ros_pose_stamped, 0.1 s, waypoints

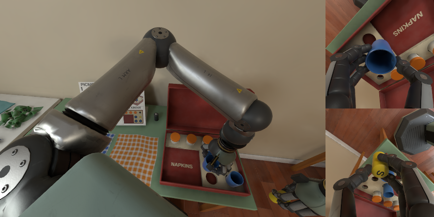R 404 -294 165, 4 8 -100, -94 34 -1, 29, tips 0 -23 145, 23 5 146, 0 23 147, -23 6 147. L 390 -44 167, 0 0 -100, 33 94 0, 50, tips 0 36 145, 23 -24 147, 0 -32 146, -23 -21 146. Base. Head 32 46. Camera 124 38 680, 59 37 -72, 52 -85 0
right_pose: {position: {x: 0.4037, y: -0.2941, z: 0.1647}, orientation: {x: -0.575, y: 0.817, z: 0.022, w: 0.040}}
right_gripper: {position: 0.0290}
right_thumb: {thumb_x: 0.0000, thumb_y: -0.0233, thumb_z: 0.1446}
right_index: {index_x: 0.0230, index_y: 0.0048, index_z: 0.1456}
right_middle: {middle_x: 0.0000, middle_y: 0.0235, middle_z: 0.1466}
right_ring: {ring_x: -0.0230, ring_y: 0.0057, ring_z: 0.1466}
left_pose: {position: {x: 0.3903, y: -0.0445, z: 0.1666}, orientation: {x: -0.167, y: -0.986, z: -0.001, w: 0.002}}
left_gripper: {position: 0.0502}
left_thumb: {thumb_x: 0.0000, thumb_y: 0.0359, thumb_z: 0.1446}
left_index: {index_x: 0.0230, index_y: -0.0238, index_z: 0.1465}
left_middle: {middle_x: 0.0000, middle_y: -0.0320, middle_z: 0.1462}
left_ring: {ring_x: -0.0230, ring_y: -0.0211, ring_z: 0.1463}
base: {forward: 0.0000, left: 0.0000, turn_left: 0.000}
head: {pan: 0.551, tilt: 0.799}

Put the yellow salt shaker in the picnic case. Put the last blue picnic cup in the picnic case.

right_pose: {position: {x: 0.4037, y: -0.2941, z: 0.1645}, orientation: {x: -0.571, y: 0.820, z: 0.021, w: 0.042}}
right_gripper: {position: 0.0143}
right_thumb: {thumb_x: 0.0000, thumb_y: -0.0151, thumb_z: 0.1423}
right_index: {index_x: 0.0230, index_y: 0.0058, index_z: 0.1456}
right_middle: {middle_x: 0.0000, middle_y: 0.0148, middle_z: 0.1444}
right_ring: {ring_x: -0.0230, ring_y: 0.0037, ring_z: 0.1456}
left_pose: {position: {x: 0.3903, y: -0.0450, z: 0.1667}, orientation: {x: -0.167, y: -0.986, z: 0.000, w: 0.002}}
left_gripper: {position: 0.0356}
left_thumb: {thumb_x: 0.0000, thumb_y: 0.0231, thumb_z: 0.1422}
left_index: {index_x: 0.0230, index_y: -0.0152, index_z: 0.1444}
left_middle: {middle_x: 0.0000, middle_y: -0.0254, middle_z: 0.1452}
left_ring: {ring_x: -0.0230, ring_y: -0.0144, ring_z: 0.1445}
base: {forward: -0.0001, left: -0.0296, turn_left: -0.030}
head: {pan: 0.548, tilt: 0.798}
